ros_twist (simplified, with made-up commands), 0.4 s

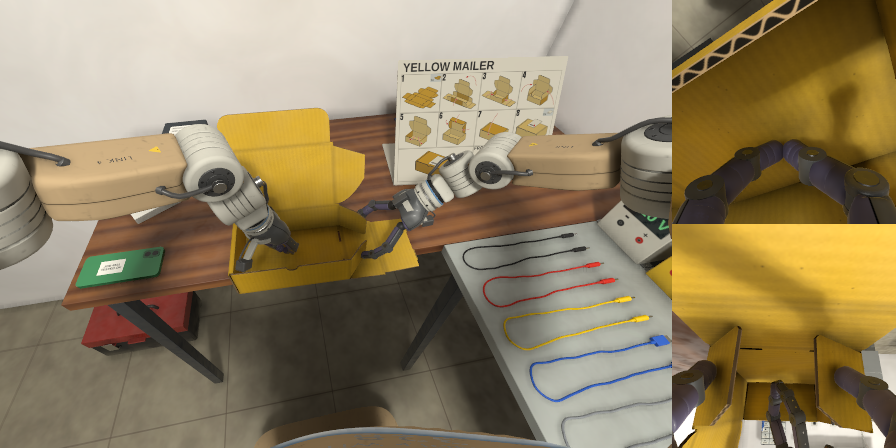R 473 -150 900, 2 77 -64, -100 3 0, 86, tips 0 -58 148, 0 45 147. L 483 26 889, 25 -18 -95, 50 86 -3, 0, tips 0 7 146, 0 -7 147. Base. Camera 96 -17 1411, 63 -12 -76, -19 -98 0

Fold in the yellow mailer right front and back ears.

right_twist: {linear: {x: -0.002, y: 0.005, z: 0.007}, angular: {x: 0.00, y: 0.00, z: 0.00}}
right_gripper: {position: 0.064}
right_thumb: {thumb_x: 0.000, thumb_y: 0.016, thumb_z: -0.003}
right_index: {index_x: 0.000, index_y: -0.022, index_z: -0.003}
left_twist: {linear: {x: -0.004, y: 0.001, z: -0.036}, angular: {x: 0.03, y: 0.01, z: -0.07}}
left_gripper: {position: 0.000}
left_thumb: {thumb_x: 0.000, thumb_y: -0.058, thumb_z: -0.039}
left_index: {index_x: 0.000, index_y: 0.082, index_z: -0.065}
cmd_vel: {linear: {x: 0.000, y: 0.000}, angular: {z: 0.000}}
